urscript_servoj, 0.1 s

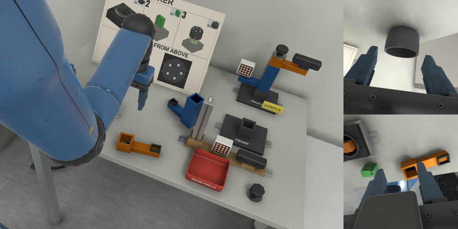R joints -12 16 84 0 -100 5, 522 -120 932, 0 0 -100, 12 -99 0, 52. L joints -25 7 70 -47 -65 83, 545 161 860, 53 48 -70, -67 74 0, 73. Torso joints 815. Base. Camera -24 -408 1529, 67 20 -71, 44 -88 17
servoj([-0.2148, 0.2733, 1.4606, -0.0026, -1.7377, 0.0945]) # right
rq_move(113) # right
servoj([-0.4344, 0.1259, 1.2174, -0.8121, -1.1315, 1.4503]) # left
rq_move(58) # left
set_torso([0.815])
set_base([0.000, 0.000, 0.0000])

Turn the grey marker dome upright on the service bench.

servoj([-0.3983, 0.1603, 1.1222, -0.8271, -1.0636, 1.4732]) # left
rq_move(68) # left
set_base([0.000, 0.000, 0.0002])
